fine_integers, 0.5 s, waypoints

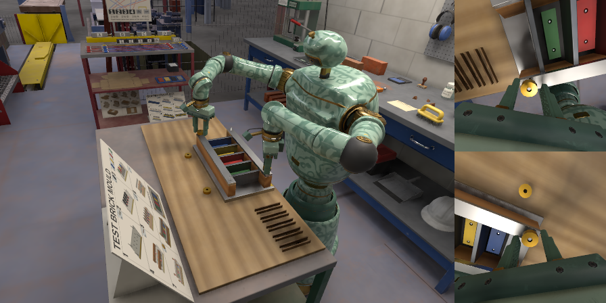R 554 -171 968, 0 0 -100, 59 -81 0, 39. L 413 152 967, 0 0 -100, -47 -88 0, 39. Base. Camera 899 853 1564, -35 -76 -54, -92 39 5
55383,-17070,96782,29863,9668,-94,3896,41303,15235,96700,-30476,7573,68,3896,0,0,0

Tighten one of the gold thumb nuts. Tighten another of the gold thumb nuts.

55370,-17006,96814,21020,23340,-31,3896,41310,15245,96672,-30116,-8649,30,3896,-38,-21,0
